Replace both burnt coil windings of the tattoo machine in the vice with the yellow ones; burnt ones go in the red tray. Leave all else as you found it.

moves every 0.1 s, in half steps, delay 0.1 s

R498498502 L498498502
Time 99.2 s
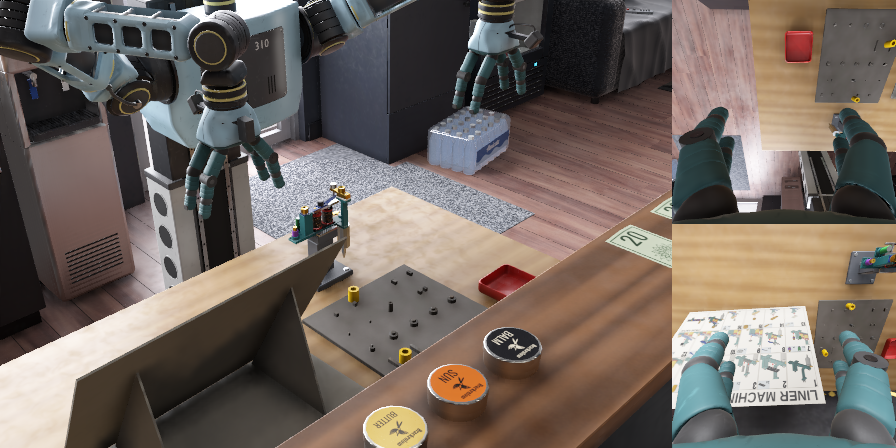C530 R461625500500600500574500567112t519434631i519566631m481566631r481434631e388569523 L566619574500600500426500433112t519566631i519434631m481434631r481566631e551577648

B500500496
B498502486
R498500502 L498500502 B496504472
B495505459
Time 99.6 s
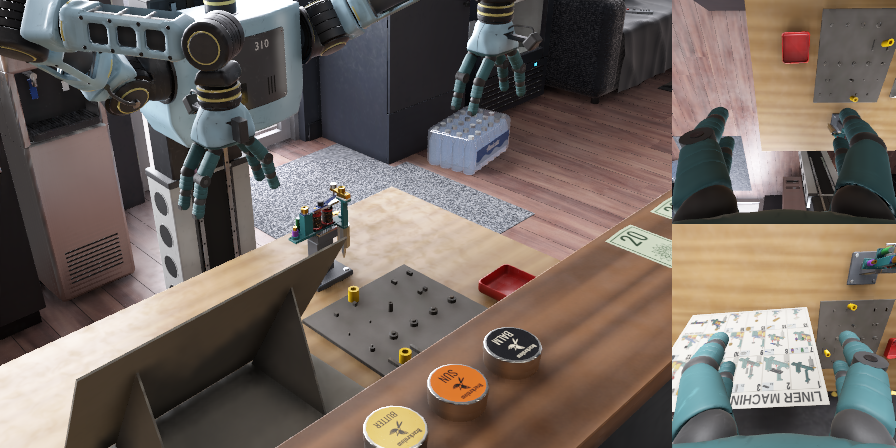C530 R456625499500600500577500564112t519434631i519566631m481566631r481434631e384569526 L564619569500600500423500436112t519566631i519434631m481434631r481566631e552577644

B494506447
L498498502 B492508437
B491509430
B491510425
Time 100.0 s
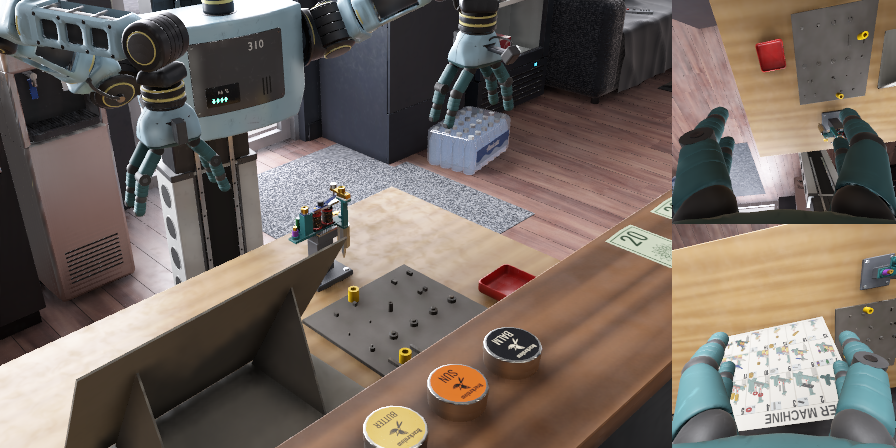C530 R433625502500600500587500549112t519434631i519566631m481566631r481434631e367569541 L552619552500600500413500451112t519566631i519434631m481434631r481566631e553577628

B491510423
B490509424
B491509428
B492508435
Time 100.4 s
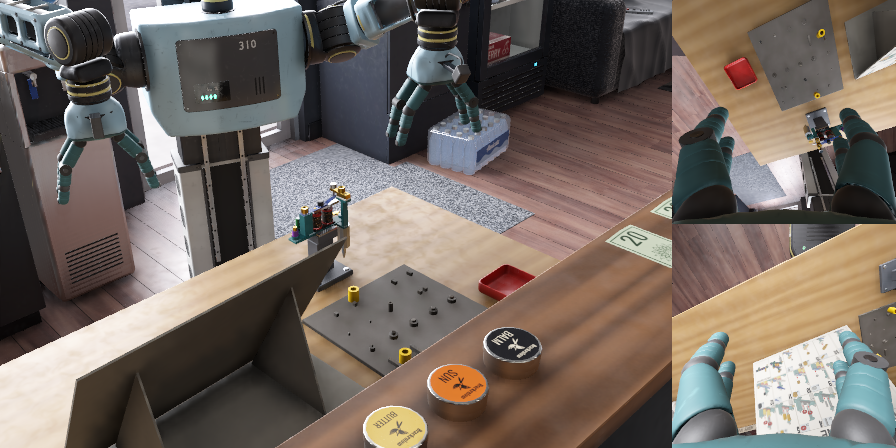C530 R406625511500600500596500529112t519434631i519566631m481566631r481434631e350569564 L532619534500600500404500471112t519566631i519434631m481434631r481566631e551577608

B493507444
B494506455
B496504467
B498502481
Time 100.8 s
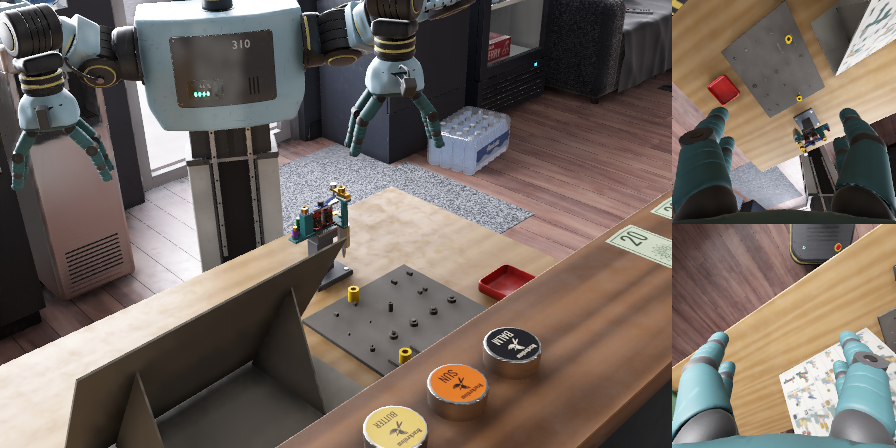C530 R390625520500600500599500515112t519434631i519566631m481566631r481434631e342569580 L519619525500600500401500484112t519566631i519434631m481434631r481566631e547577595

hold
hold
hold
hold
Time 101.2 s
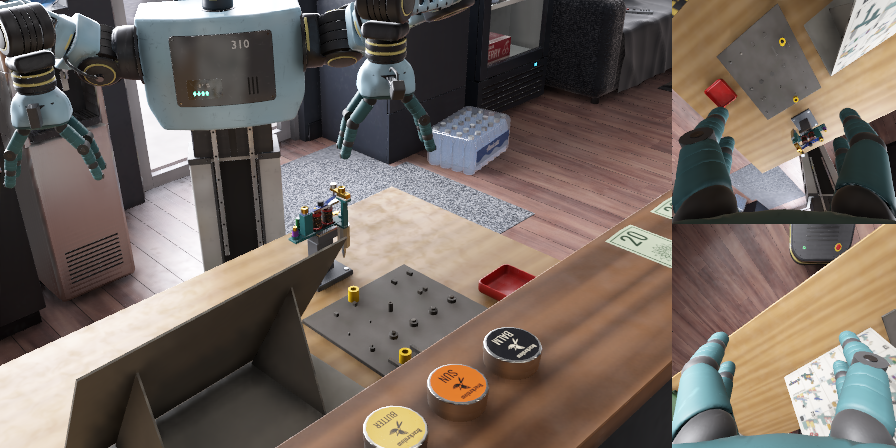C530 R389625521500600500599500514112t519434631i519566631m481566631r481434631e341569581 L517619524500600500401500486112t519566631i519434631m481434631r481566631e546577594

hold
hold
hold
hold
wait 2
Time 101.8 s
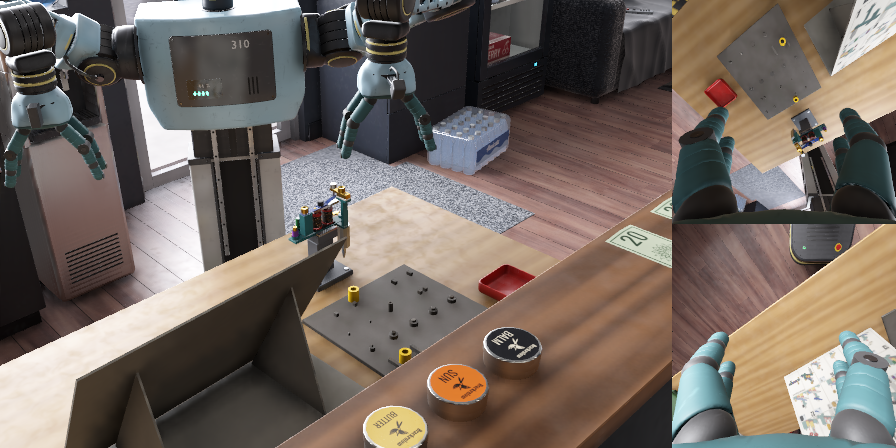C530 R389625521500600500599500514112t519434631i519566631m481566631r481434631e341569581 L518619524500600500401500486112t519566631i519434631m481434631r481566631e546577594

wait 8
R492496503498502500500
R480492502498506500500
R462488503496512498500
R442484503494518495500e471504534
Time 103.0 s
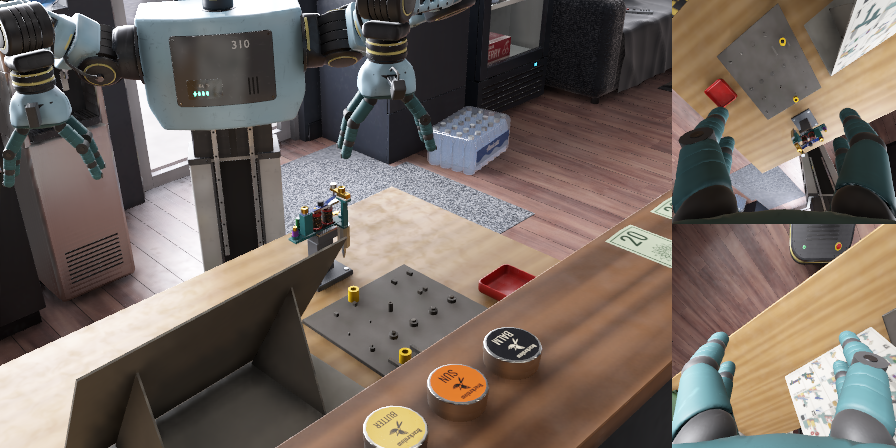C530 R387625521500600499599500513112t519434631i519566631m481566631r481434631e340569582 L518619524500600500401500486112t519566631i519434631m481434631r481566631e546577594

R425482507493524493500e462508547
R413482512491528491500e453516556
R404486518491530487500e446526564
R404494524491532483500e442540567
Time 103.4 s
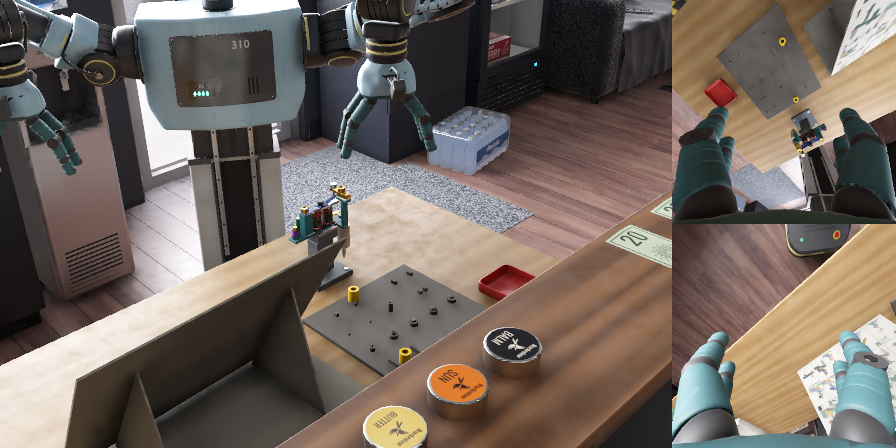C530 R377622521503600496600497502112t519434631i519566631m481566631r481434631e334571589 L518619524500600500401500486112t519566631i519434631m481434631r481566631e546577594

R409506528494532477500e440556567
R423518529494528473500e442570563
R445532529497524470500e445590551
R474542526497516466500e452604538
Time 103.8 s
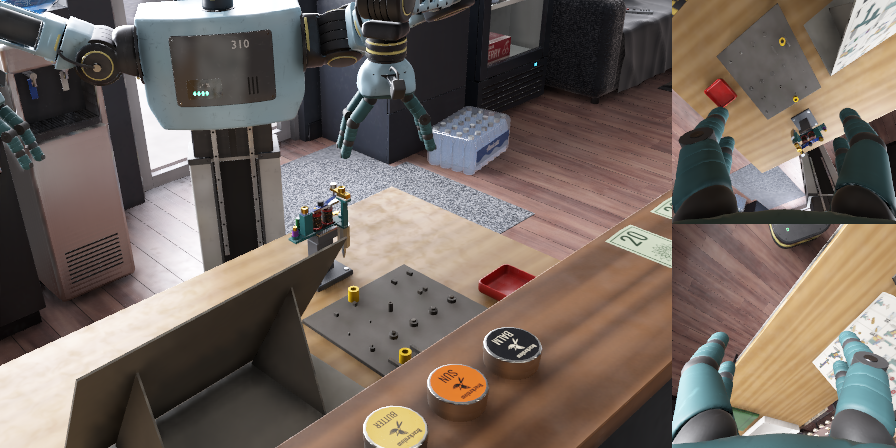C530 R361623525516598489597482483112t519434631i519566631m481566631r481434631e322583602 L517619524500600500401500486112t519566631i519434631m481434631r481566631e546577594

R510550521499508462500e464610517
R549552512500498460500e477616492
R584546505501488462500e491616471
R616532502501478466500e505610442 Le498500496
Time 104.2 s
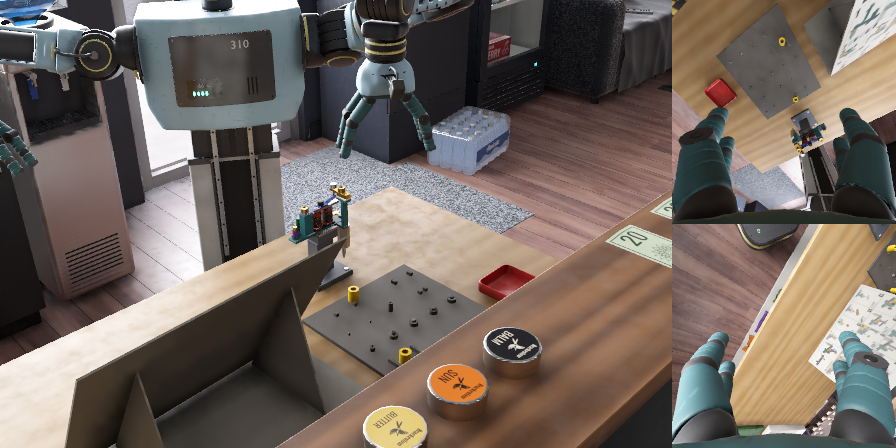C530 R361630528534593487591464478112t519434631i519566631m481566631r481434631e317597605 L517619524500600500401500486112t519566631i519434631m481434631r481566631e546577594

R640516502498468472500e519600421
R660498504496460480500e535576401
R674484511491454489500e548552390
R677474522488450499500e563522379
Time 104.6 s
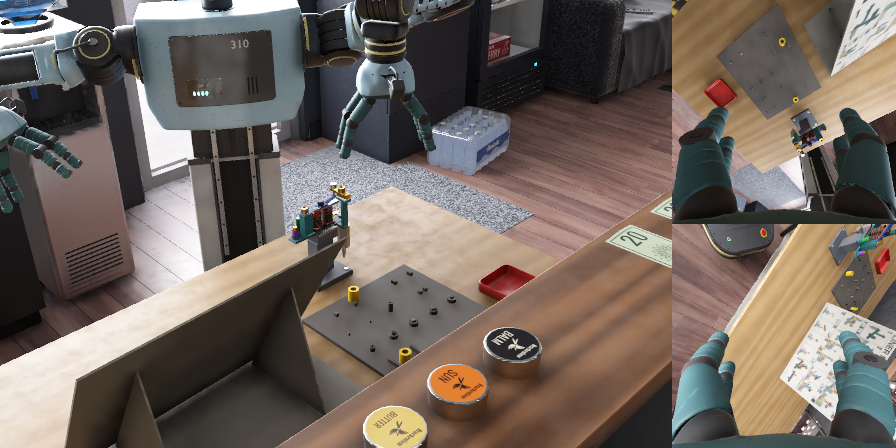C530 R385634528552585494585448494112t519434631i519566631m481566631r481434631e321615590 L517619524500600500401500486112t519566631i519434631m481434631r481566631e546577594

R672466533485448509500e569496384
R659466542480450516500e574470390
R642468549478452522500e577446400
R622472553473456528500e575434418
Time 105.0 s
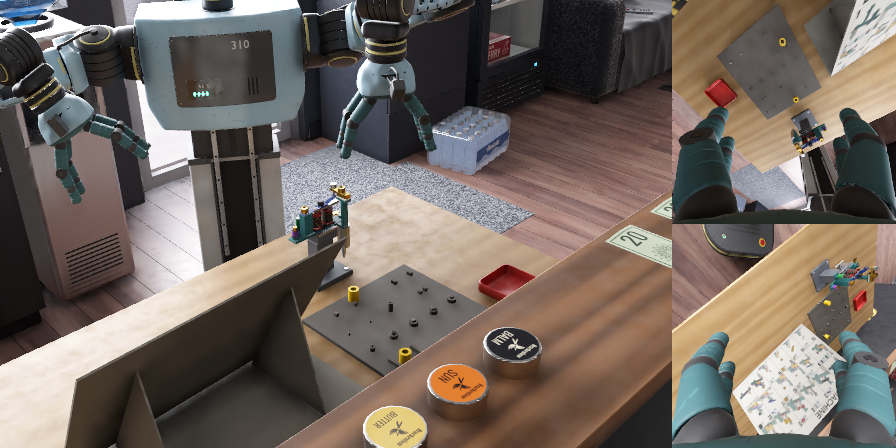C530 R412629532548588501586453522112t519434631i519566631m481566631r481434631e332612572 L517619524500600500401500486112t519566631i519434631m481434631r481566631e546578594

R602478551473462532500e574424432
R580484547471468534500e571418448
R563492542473474534500e566420462
R545494534475478532500e558422475
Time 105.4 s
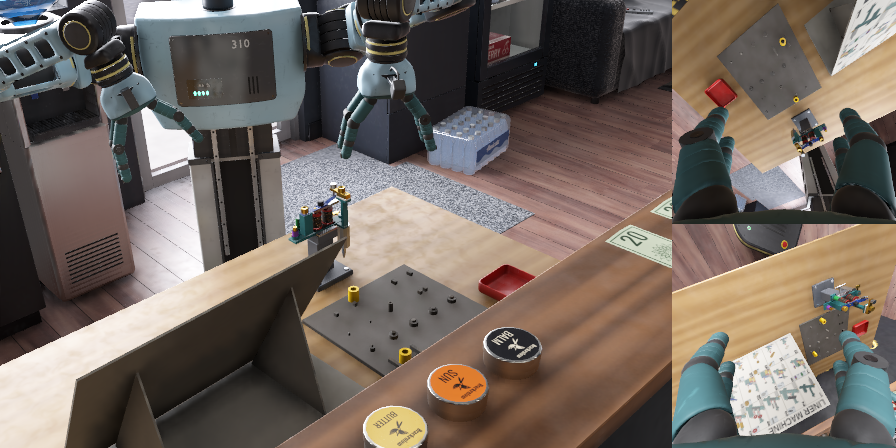C530 R428626540531595496585474546112t519434631i519566631m481566631r481434631e344600562 L518619524500600500401500486112t519566631i519434631m481434631r481566631e546577594

R530496527477484530500e550430484
R520498520480488524500e541440492
R513498513484492519500e530454497
R507500509489494513500e520470498
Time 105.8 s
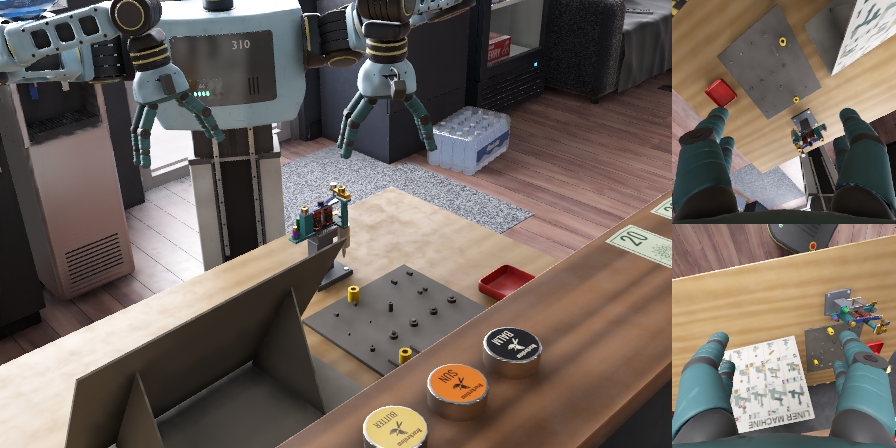C530 R433626544516598487583494556112t519434631i519566631m481566631r481434631e351589560 L518619524500600500401500486112t519566631i519434631m481434631r481566631e546577594

hold
hold
hold
hold
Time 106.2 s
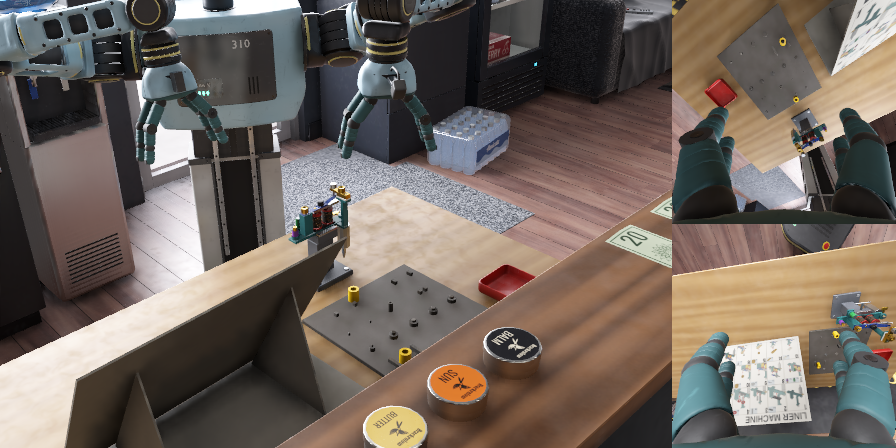C530 R434626544512598483582500557112t519434631i519566631m481566631r481434631e353587560 L518619524500600500401500486112t519566631i519434631m481434631r481566631e546577594

hold
R498498504
hold
R498498504
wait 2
R510502505t500508500i500492500m500492500r500508500 L512516497500516500500t500492500i500508500m500508500r500492500
R521508508500502500500t500512500i500488500m500488500r500512500 L529536491500534500500t500488500i500512500m500512500r500488500
R531512509t500511500 L550564480500558500500t500488500i500512500m500512500r500488500
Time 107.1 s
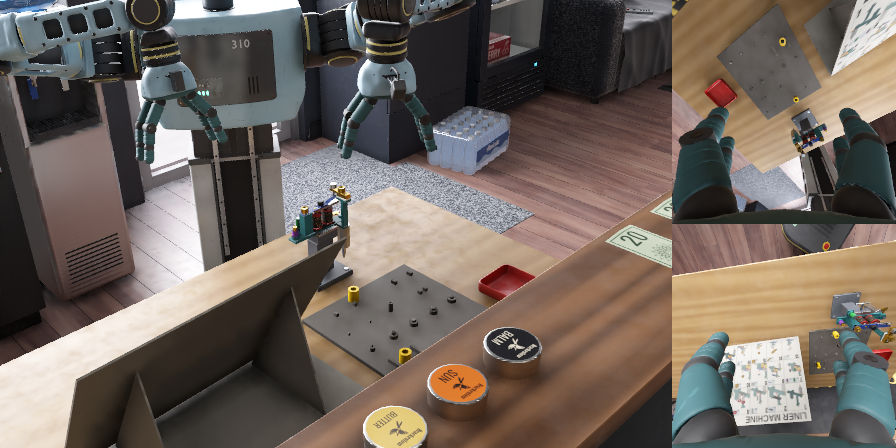C530 R434626545512598483582500557108t519438632i519562632m481562632r481438632e354587559 L518620524500600500401500489109t519562631i519437631m481437631r481563631e547578594

R537514509500504500500t500511499i500489499m500489499r500511499 L567584474500574500500t500489500i500511500m500511500r500489500
R537516509t500511500i500489500m500489500r500511500 L579598471498586500500t500489500i500511500m500511500r500489500
R537516509498504500500t500511495i500489497m500489497r500511497 L581600471498590500500t500489500i500511500m500511500r500489500
R535514509498504500500t500513488i500488490m500488490r500512490 L572588478498580500500t500489500i500511500m500511500r500489500
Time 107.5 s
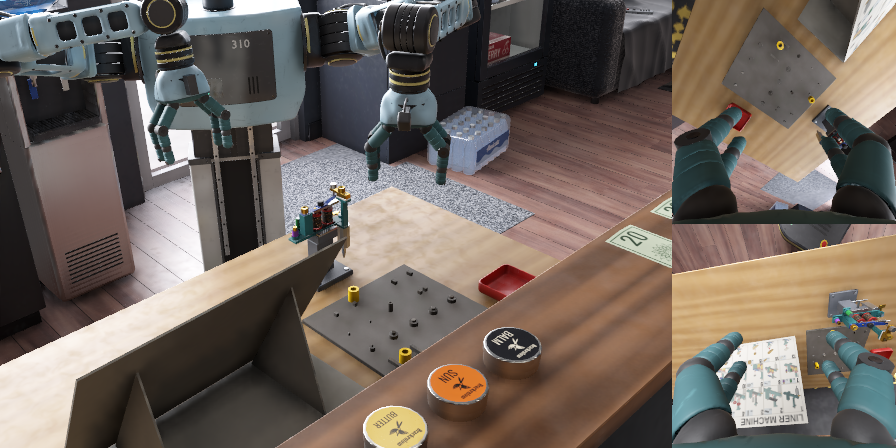C530 R440628546511598483583500556080t519453631i519549631m481549631r481451631e359587557 L529633519500600501404499530080t519547631i519451631m481451631r481549631e550586593

R535514509t500517482i500486485m500486485r500514485 L558570485498564500500t500489500i500511500m500511500r500489500
R535514509500504500500t500514484i500485483m500485483r500515483 L535542491498542500500t500489500i500511500m500511500r500489500
R535514511t500510489i500487487m500487487r500513487 Lt500488500i500511500m500511500r500489500
R535514509500504498500t500509494i500490490m500490490r500510490 L504506500t500488500i500512500m500512500r500488500
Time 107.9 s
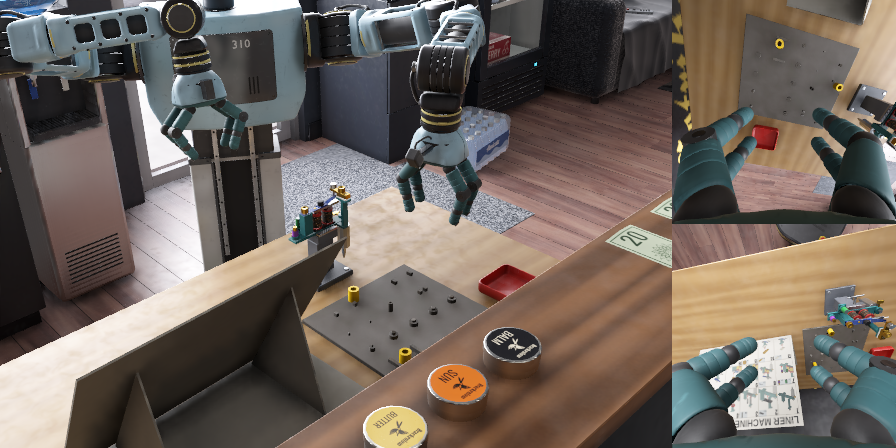C530 R446631547511598482584501554045t519471613i519532617m481532617r481468617e365586555 L538644516499600501420499560055t519534631i519463632m481463631r481537631e552591592

R533514509500504498500t500509497i500491494m500491494r500509494 Lt500488500i500512500m500512500r500488500
R533516509t500508499i500491497m500491497r500509497 Lt500494500i500512500m500512500r500488500
R535516509500504500500i500492499m500492499r500508499 L498498502t500495500i500506500m500506500r500494500
R535514509t500507496i500492495m500492495r500508495 Li500502499m500502499r500498499
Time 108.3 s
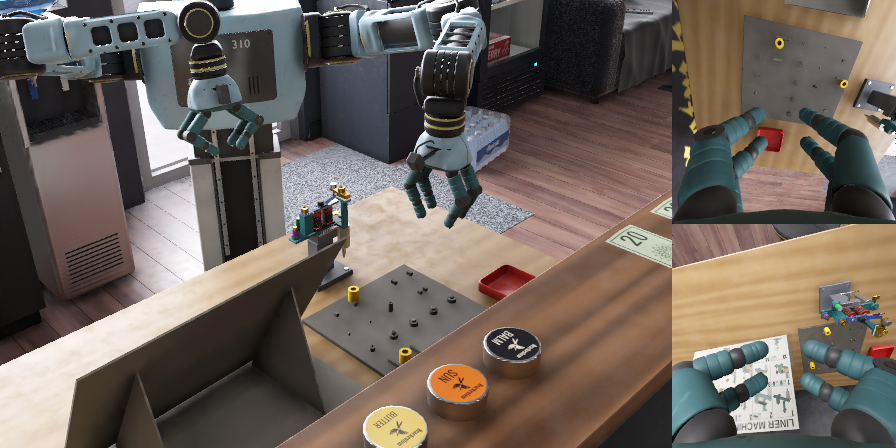C530 R452633548511598483585500552024t519481609i519521609m481521609r481479609e371586554 L538645516500600500421500562030t519522631i519476632m481476632r481524632e552591592

R535514509498504500500t500501500i500497500m500497500r500503500 Lt500492498i500509497m500509497r500491497
R535514509t500506497i500491495m500491495r500509495 Lt500499500i500502500m500502500r500498500
R535514509500504498500t500498502i500501502m500501502r500499502 Lt500501500
R533514509500504498500
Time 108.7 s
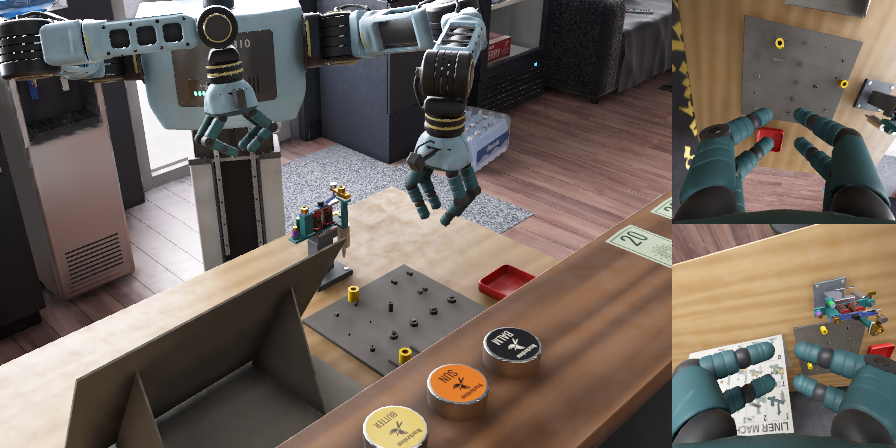C530 R458635549510598482586501551015t519485608i519516607m481516607r481484607e376586553 L539645516500600500421500562019t519517630i519482630m481482630r481518630e552591592

R533514509
R533514509500504500500
R535514509
R535514509500504500500
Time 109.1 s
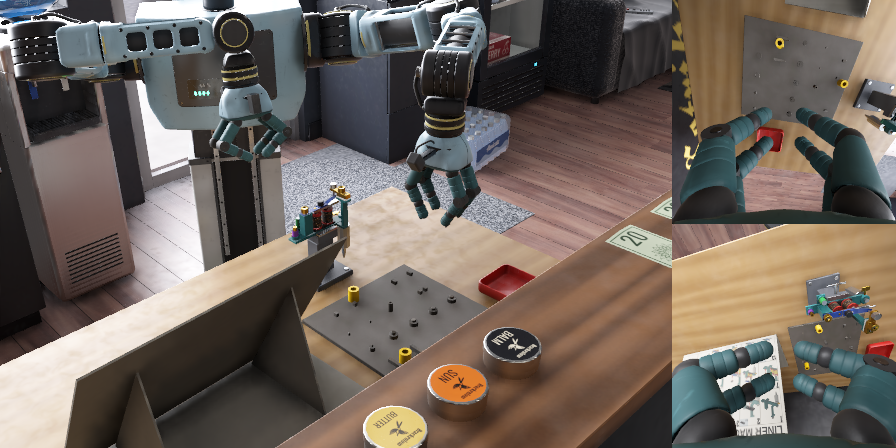C530 R464638550509598482587501549018t519483609i519517609m481517609r481483609e384587552 L539645516500600500421500562024t519520631i519480631m481480631r481520631e552591592

R535516509498504498500
R535516509
R533516511498502498500
R533516509500504498500
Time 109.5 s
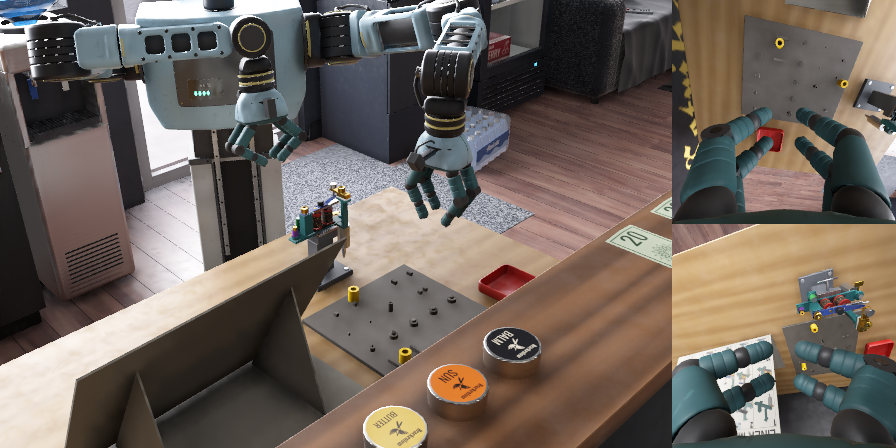C530 R470641551509598482588501547018t519483609i519517609m481517609r481483609e390588552 L539645516500600500421500562024t519520631i519480631m481480631r481520631e552591592

R533516509500504500500
R531518509500504500500
R529522509
R528526506
